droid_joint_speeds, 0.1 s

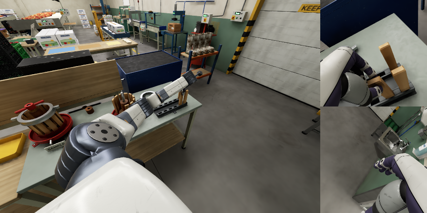R joints 112 67 -60 90 -96 106 -159, 491 -426 548, 0 0 -100, 100 0 0, 96, tips 15 -12 123, 21 106 124, 4 106 125, -13 107 122, -28 104 102. L joints 50 38 -29 69 11 -90 89, 682 488 150, 24 -4 -97, -17 -99 0, 1, tips 15 -34 124, 17 -55 125, 7 -43 71, -10 -40 63, -21 -40 57. Torso joints 732. Head 50 43. Camera 104 64 649, 48 56 -68, 76 -65 0

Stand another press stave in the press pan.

[0.00, -0.01, 0.00, 0.00, 0.00, 0.00, 0.01, 0.00, 0.000, 0.000, 0.000, 0.000, 0.000, 0.000, 0.000, 0.000, 0.000, 0.000, 0.000, 0.000, 0.000, 0.000, 0.000, 0.03, 0.15, 0.10, 0.25, 0.12, -0.19, -0.18, 1.00, 0.001, -0.010, -0.012, 0.000, 0.000, 0.000, 0.000, 0.000, 0.000, 0.000, 0.000, 0.000, 0.000, 0.000, 0.000, 0.000, 0.00, 0.00]
